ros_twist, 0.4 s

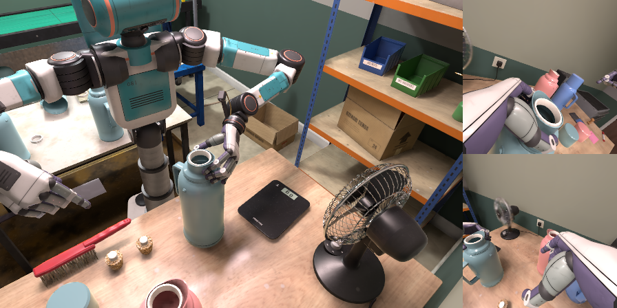R 475 -298 423, -18 48 -86, 94 34 0, 50, tips 14 0 122, 15 95 121, 6 36 87, -9 32 79, -18 32 70. L 445 2 319, -5 -93 -38, -100 5 0, 65, tips 15 -1 123, 21 -78 123, 4 -83 123, -13 -90 119, -28 -102 98. Camera 956 -267 881, -61 43 -67, 55 83 3

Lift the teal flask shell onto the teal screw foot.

right_twist: {linear: {x: -0.001, y: 0.001, z: 0.000}, angular: {x: 0.00, y: 0.00, z: 0.00}}
right_gripper: {position: 0.050}
right_thumb: {thumb_x: 0.000, thumb_y: 0.000, thumb_z: 0.000}
right_index: {index_x: 0.000, index_y: 0.000, index_z: 0.000}
right_middle: {middle_x: 0.000, middle_y: 0.000, middle_z: 0.000}
right_ring: {ring_x: 0.000, ring_y: 0.000, ring_z: 0.000}
right_little: {little_x: 0.000, little_y: 0.000, little_z: 0.000}
left_twist: {linear: {x: -0.003, y: -0.001, z: 0.017}, angular: {x: 0.00, y: 0.00, z: 0.00}}
left_gripper: {position: 0.049}
left_thumb: {thumb_x: 0.000, thumb_y: 0.000, thumb_z: 0.000}
left_index: {index_x: 0.000, index_y: 0.000, index_z: 0.000}
left_middle: {middle_x: 0.000, middle_y: 0.000, middle_z: 0.000}
left_ring: {ring_x: -0.002, ring_y: 0.003, ring_z: 0.000}
left_little: {little_x: 0.000, little_y: 0.000, little_z: 0.000}
